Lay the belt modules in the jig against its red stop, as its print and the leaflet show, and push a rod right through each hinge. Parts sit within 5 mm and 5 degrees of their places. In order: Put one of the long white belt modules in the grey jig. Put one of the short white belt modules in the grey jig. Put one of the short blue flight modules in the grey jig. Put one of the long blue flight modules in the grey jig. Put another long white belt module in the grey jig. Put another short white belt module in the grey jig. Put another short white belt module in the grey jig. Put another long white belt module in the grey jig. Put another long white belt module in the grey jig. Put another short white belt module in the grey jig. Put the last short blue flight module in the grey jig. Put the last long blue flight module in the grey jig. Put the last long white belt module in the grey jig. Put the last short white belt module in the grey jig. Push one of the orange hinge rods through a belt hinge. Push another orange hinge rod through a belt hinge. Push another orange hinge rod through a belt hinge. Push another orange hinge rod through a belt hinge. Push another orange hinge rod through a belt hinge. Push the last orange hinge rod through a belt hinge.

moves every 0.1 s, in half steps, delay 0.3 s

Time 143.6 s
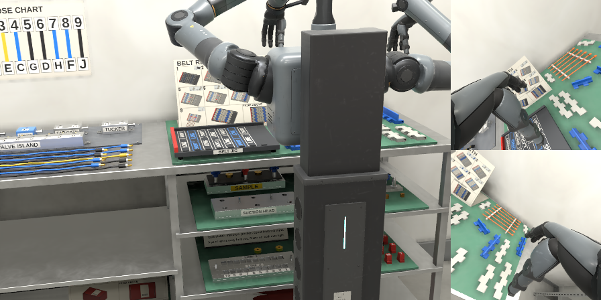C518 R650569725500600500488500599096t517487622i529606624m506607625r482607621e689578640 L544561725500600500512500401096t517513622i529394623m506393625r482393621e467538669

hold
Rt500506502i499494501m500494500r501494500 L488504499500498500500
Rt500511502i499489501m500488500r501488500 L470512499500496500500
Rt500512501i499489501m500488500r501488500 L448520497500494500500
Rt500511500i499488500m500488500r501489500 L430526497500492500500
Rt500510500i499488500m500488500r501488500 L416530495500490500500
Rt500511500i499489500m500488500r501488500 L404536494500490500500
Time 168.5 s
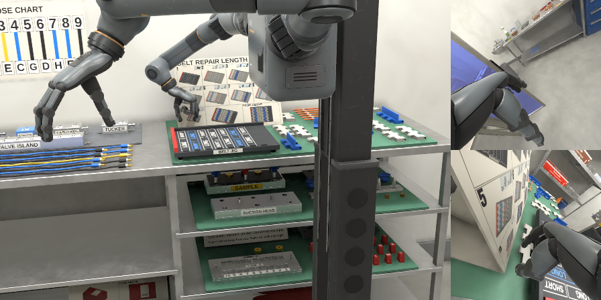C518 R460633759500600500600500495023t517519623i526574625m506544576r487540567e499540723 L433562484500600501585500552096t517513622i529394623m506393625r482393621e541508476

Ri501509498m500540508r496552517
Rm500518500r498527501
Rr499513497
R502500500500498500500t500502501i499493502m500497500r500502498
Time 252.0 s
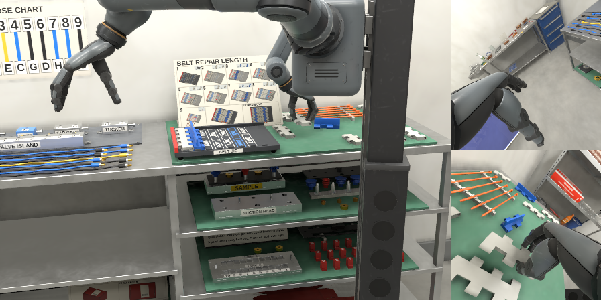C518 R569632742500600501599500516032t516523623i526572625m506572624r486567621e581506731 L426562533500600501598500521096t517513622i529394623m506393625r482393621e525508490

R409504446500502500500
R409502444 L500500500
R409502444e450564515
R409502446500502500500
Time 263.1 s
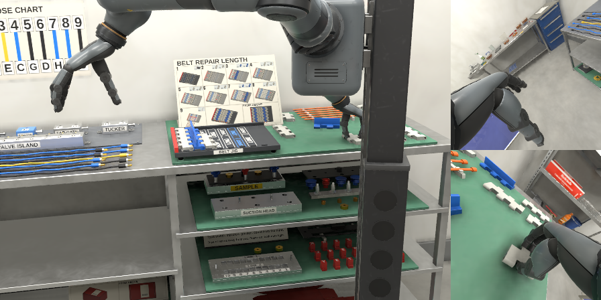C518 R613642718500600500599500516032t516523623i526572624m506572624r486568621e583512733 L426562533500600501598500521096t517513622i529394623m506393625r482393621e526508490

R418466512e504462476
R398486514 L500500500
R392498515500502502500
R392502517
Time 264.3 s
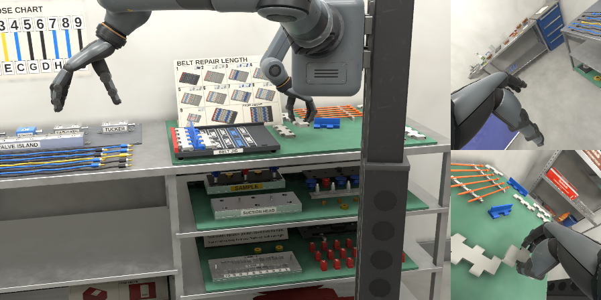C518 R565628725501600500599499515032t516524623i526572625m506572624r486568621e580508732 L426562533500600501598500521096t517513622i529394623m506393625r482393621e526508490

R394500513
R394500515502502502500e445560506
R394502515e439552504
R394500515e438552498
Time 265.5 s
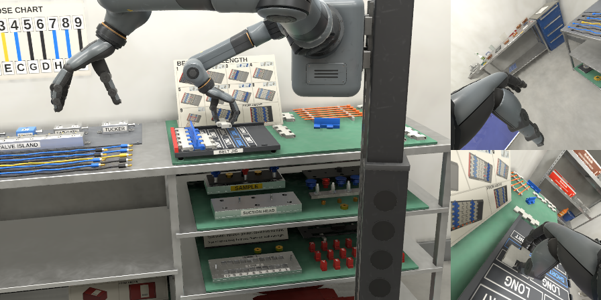C518 R493630735501600500599499513032t516524623i526572625m506572624r486568621e545545733 L426562533500600501598500521096t517513622i529394623m506393625r482393621e526509490

hold
hold
hold
hold
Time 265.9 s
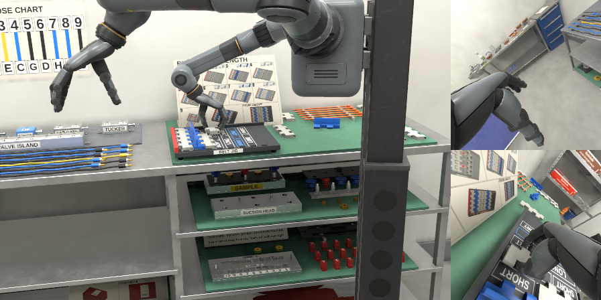C518 R485635734501600501599499513032t516524623i526572625m506572624r486568621e537550729 L426563533500600501598500521096t517513622i529394623m506393625r482393621e526509490

R494506503
R487510507
R485508505
R488506501t502513497i499491498m500496499r500499500
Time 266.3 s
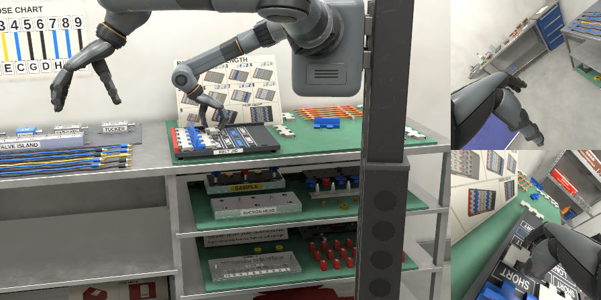C518 R485635734500600501599500513032t516524623i526572625m506572624r486568621e537549729 L426562533500600501598500521096t517513622i529394623m506393625r482393621e526509490

R492502499t501505500i500497500m500499500
Rt500499500i500501500m500501500r500501500
Rt500499500i500501500m500502500
Rt500499500i500502500m500502500r500503500
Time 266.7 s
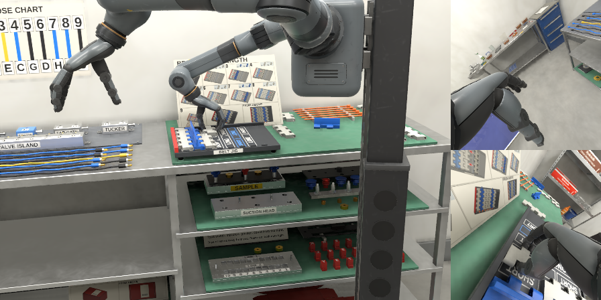C518 R482637735500600501599499513032t516523623i526572625m506572624r486568621e534551727 L426562533500600501598500521096t517513622i529394623m506393625r482393621e526509490

Rt500498500i500502500m500503500r500503500
Ri500502500m500502500
Ri500502500m500499500
R502500500500500502500i500502500m500499500
R506498503500500516500
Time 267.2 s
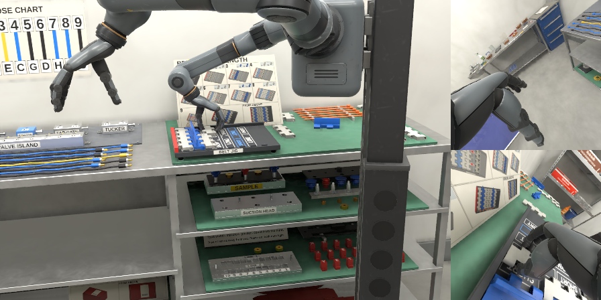C518 R482637735500600501599500513037t516521624i526574625m506574624r485570621e534551727 L426562533500600501598500521096t517513622i529394623m506393625r482393621e526509490

R508494505499500530500
R512492505500500538500
R512492503500500538500
R512492497498500538500
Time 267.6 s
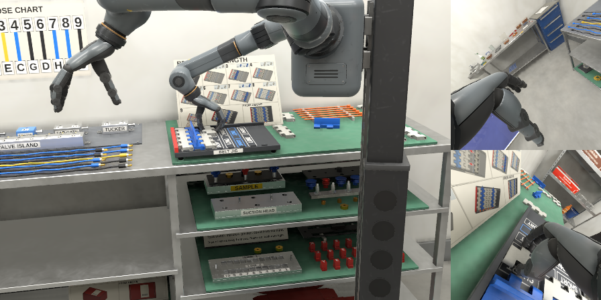C518 R482636735496600501599504513039t516520623i526577625m506575624r485572621e536550729 L426563533500600501598500521096t517513622i529394623m506393625r482393621e526509490

R511492491498500536500
R509494487499500526500
R505496488500500516500t500499500i500499500r500501500
R501498492499500508500t500498500r500504500 L500500498
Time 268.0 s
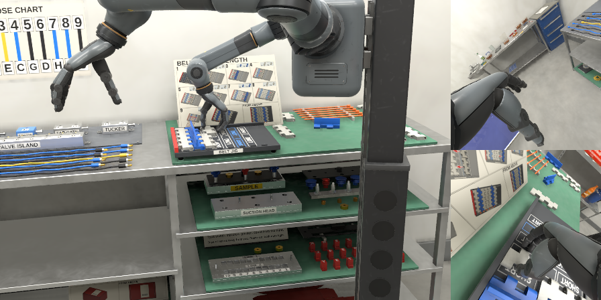C518 R484634735468595501594532513039t516520623i526576625m506575624r485572621e552543735 L426562533500600501598500521096t517513622i529394623m506393625r482393621e526509490

Rm500501500
hold
hold
R498500500 L500500502
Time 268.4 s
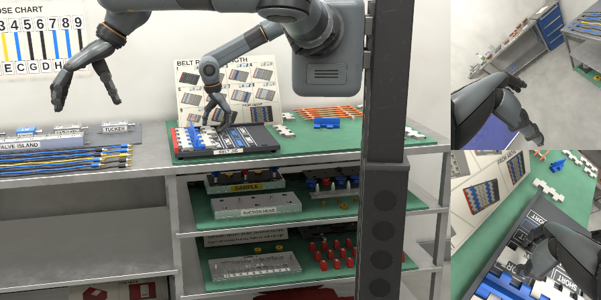C518 R485633733455589501588545513040t516519623i526576625m506575624r485573621e559538737 L426562533500600501598500521096t517513622i529394623m506393625r482393621e526509490

R492502499500500502500
R488502499
R484500498
R482500498
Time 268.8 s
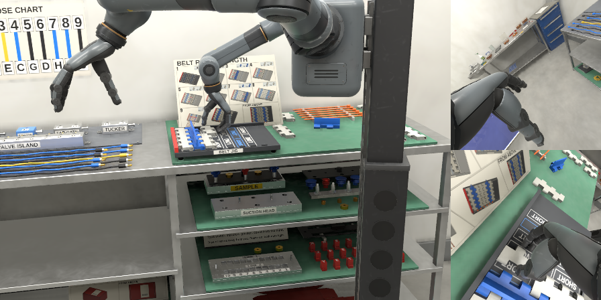C518 R484634733454589500588545513041t516518623i526576625m506576624r485576621e558539737 L426562533500600501598500521096t517513622i529394623m506393625r482393621e526509490

R482500498
R484500498
R486500497
R492500497
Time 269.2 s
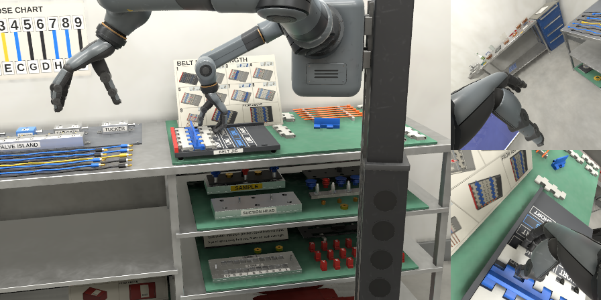C518 R481634733454589500588546513041t516518623i526576625m506576624r485576621e556540736 L426562533500600501598500521096t517513622i529394623m506393625r482393621e526509490

R498500500
hold
hold
R508482501
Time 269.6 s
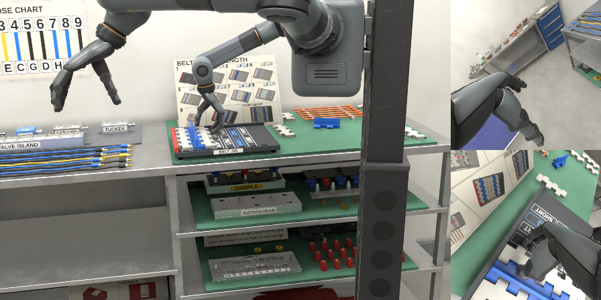C518 R478634732454589500588546513041t516518623i526576625m506576624r485576621e554542736 L426562533500600501598500521096t517513622i529394623m506393625r482393621e526509490

R516462502
R530448501
R546446501500498496500t500497500i500503500m500503500r500503500
R573466497501498494500t500496500i500504500m500504500r500504500
R597490496501500492500
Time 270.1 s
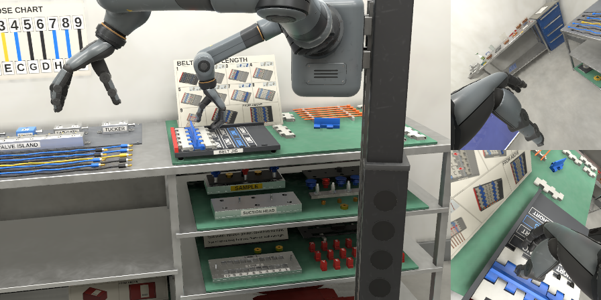C518 R479630732454589500588546513041t516518623i526576625m506576624r485576621e556539737 L426563533500600501598500521096t517513622i529394623m506393625r482393621e525509490

R609502495499500490500
R611502497499498490500r500501500
R611502497499498490500
R609504495499500490500
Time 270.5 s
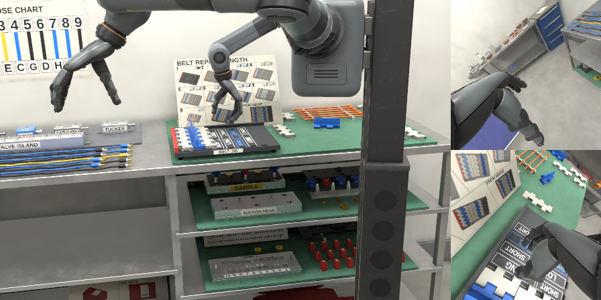C518 R498623732458591501590542514048t516514623i526579625m506579624r485579621e567527737 L426563533500600501598500521096t517513622i529394623m506393625r482393621e525509490

R607504495499500490500 L500500498
R609502495499498490500
R611502495501498490500
R611504495501500490500
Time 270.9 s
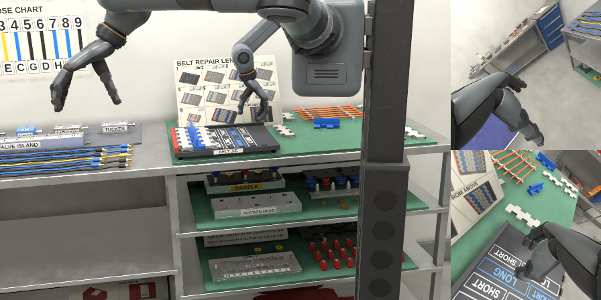C518 R519623731463593500592536514049t516514623i527579625m506580624r484580621e577512734 L426562533500600501598500521096t517513622i529394623m506393625r482393621e525509490

R611504497499500490500
R609502497499498490500
R609502495499498490500
R609502495501500490500e506470481
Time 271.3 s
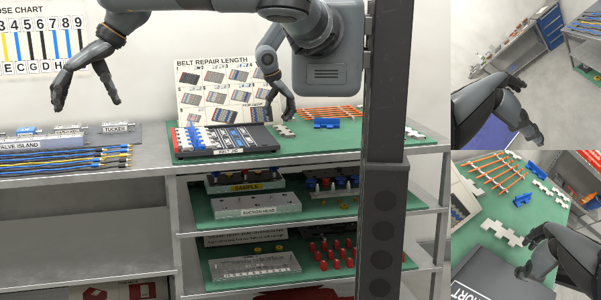C518 R544624730470595501594530515049t516514623i527579625m506580624r484580621e581499728 L426562533500600501598500521096t517513622i529394623m506393625r482393621e526509490

R609502497501500490500e505478486
R609504497499500490500
R611504495499500490500
R611502495501500490500
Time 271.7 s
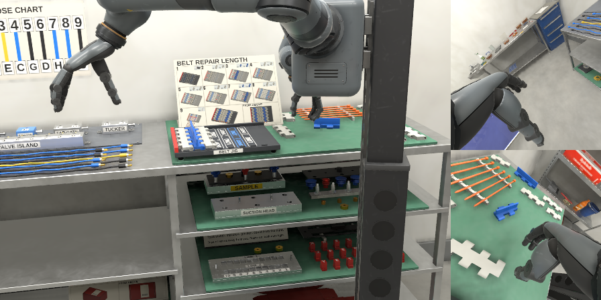C518 R571625729477597500596523515049t516514623i527579625m506580624r484580621e583490722 L426562533500600501598500521096t517513622i529394623m506393625r482393621e526508490

R609502495501500490500
R609502495499500490500
R609502497499500490500
R609504497501498490500
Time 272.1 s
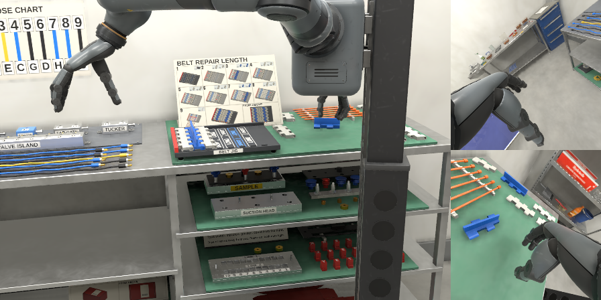C518 R596625728484599500598516515049t516514623i527579625m506580624r484580621e582488721 L426563533500600501598500521096t517513622i529394623m506393625r482393621e526508490

R611504495501500490500
R611502495501500490500
R609502495501500490500
R605504495499500490500
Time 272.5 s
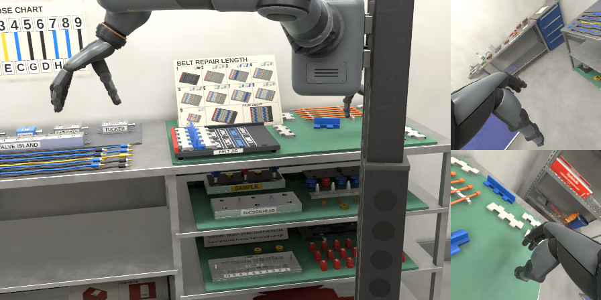C518 R617626727490599500598510516049t516514623i527579625m506580624r484580621e581491723 L426562533500600501598500521096t517513622i529394623m506393625r482393621e526508490

R593510495499500490500
R575518498501500492500
R546530499
R520534500
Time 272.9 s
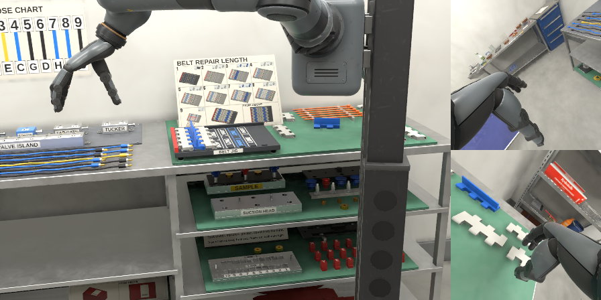C518 R643627726497600499599503516049t516514623i527579625m506580624r484580621e584499728 L426562533500600501598500521096t517513622i529394623m506393625r482393621e526508490

R504524500
R500508500
R498500498500500498500 L500500500
hold
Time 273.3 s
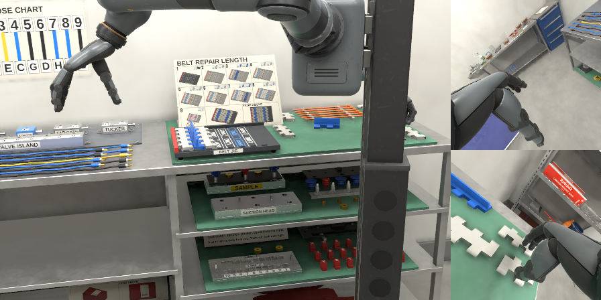C518 R652633725499600500599501516049t516514623i527579625m506580624r484580621e586509732 L426562533500600501598500521096t517513622i529394623m506393625r482393621e526508490

R500500500
R500502500
R497514494
R493526489500502500500
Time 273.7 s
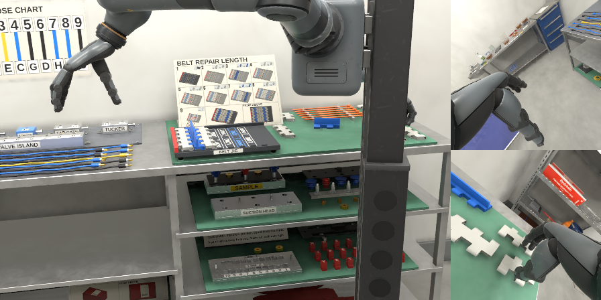C518 R652633725500600500599500516049t516514623i527579625m506580624r484580621e586510732 L426562533500600501598500521096t517513622i529394623m506393625r482393621e526508490

R493536489
R497542494t501503500i500497500m500498500r500497500
R498536498t501509500i499492500m500492500r501492500
R500526498t500512500i499488500m500489500r501488500
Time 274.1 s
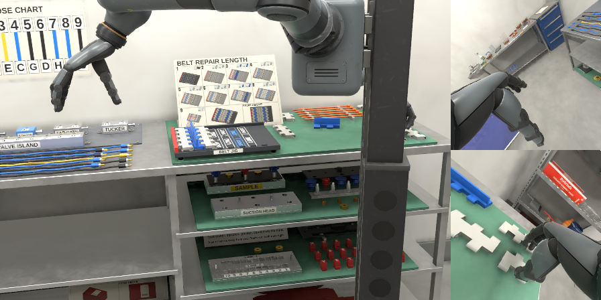C518 R651637724500600500599500515049t516514623i527579625m506580624r484580621e586513733 L426562533500600501598500521096t517513622i529394623m506393625r482393621e526508490

R500514500t500502500i500499500m500500501r500495500
Rt500507499i500497499m500500499r500496500
Rt501515497i500493498m500499499
Rt502518496i499489498m500495499
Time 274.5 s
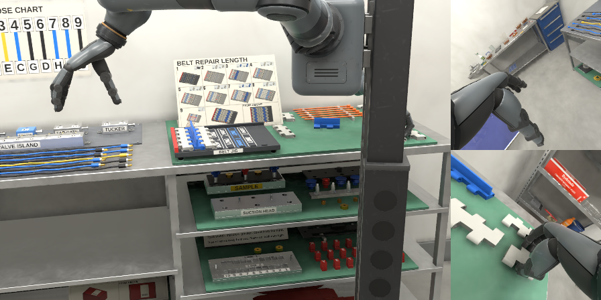C518 R651644723500600500599500515035t517520624i526572625m506572624r485571621e586521735 L426562533500600501598500521096t517513622i529394623m506393625r482393621e526508490

hold
Rt502519495i499488497m500495499r500497499
R502498500m500495499
R502484500m500495499r500497499
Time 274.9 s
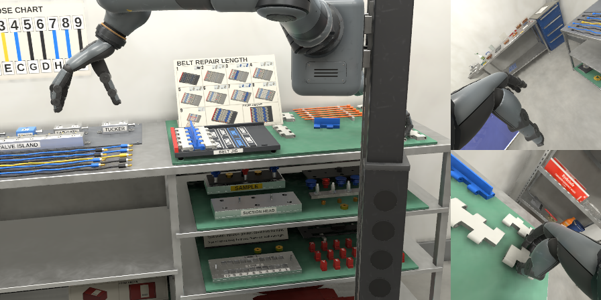C518 R651644723500600500599500515033t517523623i526572624m506572624r485569621e586521735 L426563533500600501598500521096t517513622i529394623m506393625r482393621e526508490

R502462500
R496440500
R484430496
R451444491
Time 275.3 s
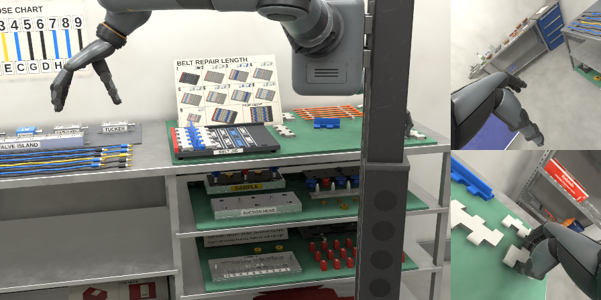C518 R651641723500600500599500515032t516523623i526572624m506572624r486568621e586520734 L426562533500600501598500521096t517513622i529394623m506393625r482393621e526508490

R417466487 L500500498
R399486486e496450476
R395498485
R393502485
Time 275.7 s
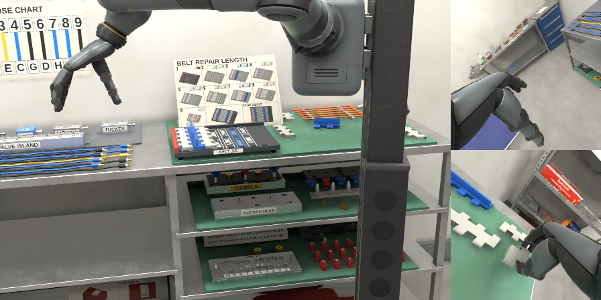C518 R644629722500600500599500515032t516523623i526572624m506572624r486568620e585505730 L426562533500600501598500521096t517513622i529394623m506393625r482393621e525508490

R395502483
R395502483500502502500 L500500500
R393502483
R393502483
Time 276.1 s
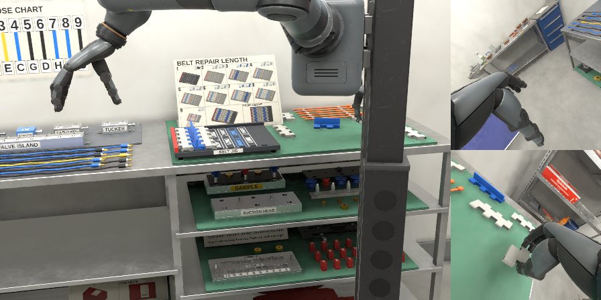C518 R621628719501600500599499515032t516523623i526572624m506572624r486568620e584496726 L426562533500600501598500521096t517513622i529394623m506393625r482393621e526508490

R395502485
R395502485
R395502483
R393502483
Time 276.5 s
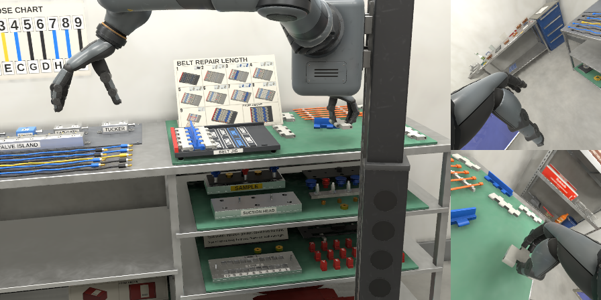C518 R597628715501600500599499515032t516523623i526572624m506572624r486568620e584497726 L426562533500600501598500521096t517513622i529394623m506393625r482393621e526508490

R393502485500502502500
R393502485
R393502483t503519495m500494498r500499500
R395502483
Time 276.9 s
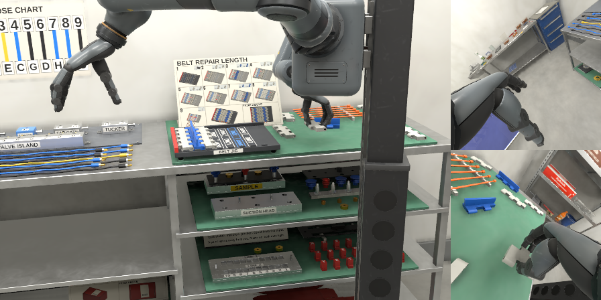C518 R574628712500600500599500515032t516523623i526572624m506572624r486568620e582504731 L426562533500600501598500521096t517513622i529394623m506393625r482393621e526508490

R395502483
R395500483e448562513
R393500483e441560508
R393502485e438560502
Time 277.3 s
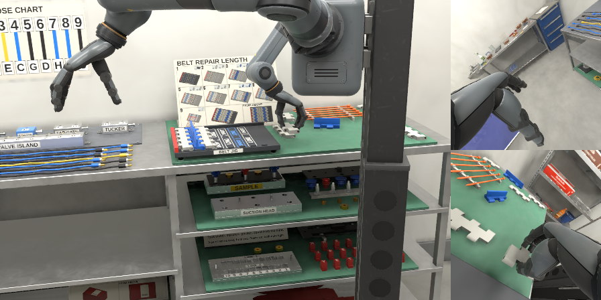C518 R551629708500600500599500514032t517523623i526572624m506572624r486568621e576518736 L426562533500600501598500521096t517513622i529394623m506393625r482393621e526508490

R397502483e434558495
R395500483500502502500
R399502486
R413512487
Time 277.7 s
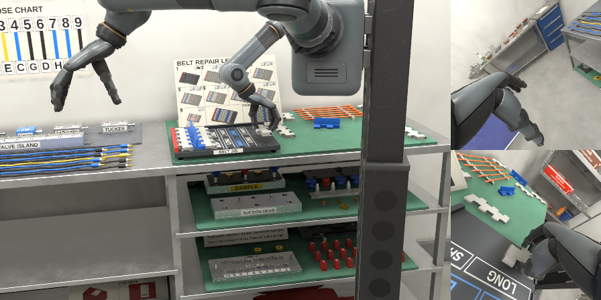C518 R528629705500600500599500514032t517523623i526572624m506572624r486568621e563532738 L426563533500600501598500521096t517513622i529394623m506393625r482393621e526508490

R429522489
R449526491
R466524495
R484514498
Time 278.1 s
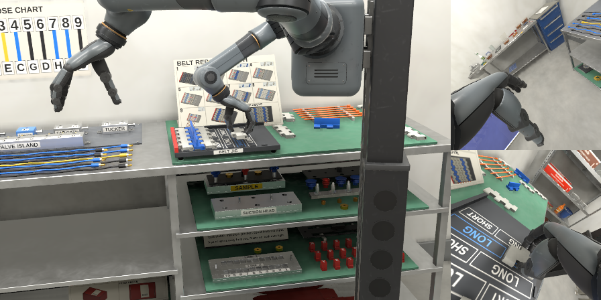C518 R507631702500600500599500513032t517523623i526572624m506572624r486568621e549543735 L426562533500600501598500521096t517513622i529394623m506393625r482393621e526508490

hold
hold
hold
R496506496
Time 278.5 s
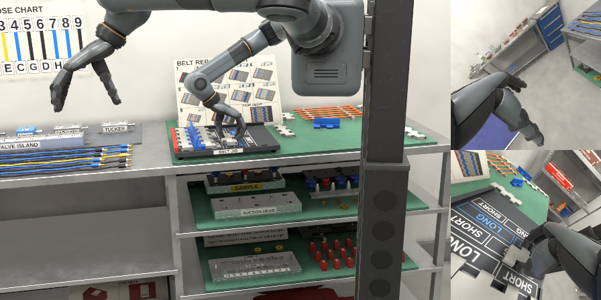C518 R501635701500600500599500514032t517523623i526572624m506572624r486568621e542548731 L426562533500600501598500521096t517513622i529394623m506393625r482393621e526508490

R491510493498498498500
R488508495
R488504497t502514497i499491499m500496499
R492502497t501505500i500497500m500498500
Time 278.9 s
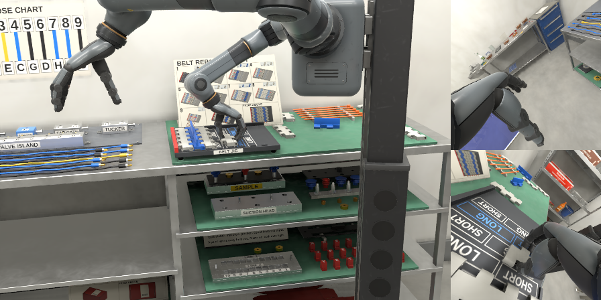C518 R500635700499600500599500514032t517523623i526572624m506572624r486568621e542548731 L426562533500600501598500521096t517513622i529394623m506393625r482393621e526508490

Rt500499500i500501500m500501500r500501500
Rt500499500m500501500r500502500
Rt500499500i500502500m500502500r500503500
Rt500498500i500502500m500503500r500503500
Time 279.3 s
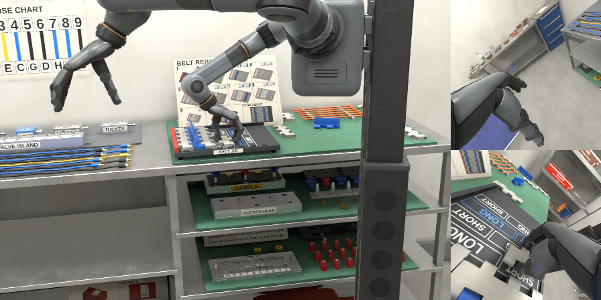C518 R498636699501600500599499515033t517522624i526572625m506572624r486568621e540550730 L426562533500600501598500521096t517513622i529394623m506393625r482393621e526508490

Ri500502500
Rm500501500
R502500500500500502500i500502500
R506498503500500516500t500498500
R510494505503502530500t500499500
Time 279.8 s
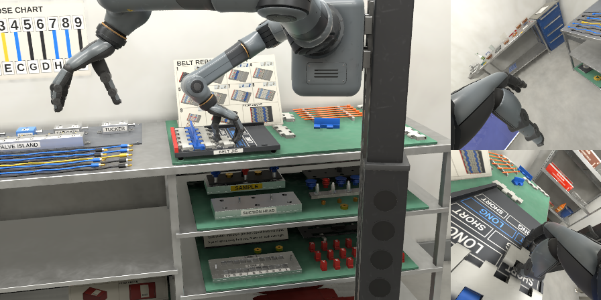C518 R498636699500600500599500515039t517520623i526575625m506575624r485571621e540550730 L426562533500600501598500521096t517513622i529394623m506393625r482393621e526508490

R512492505504502537500
R510492501504500537500t500501500
R509494495503500528500
R509496489502500518500t500499500i500499500r500503500
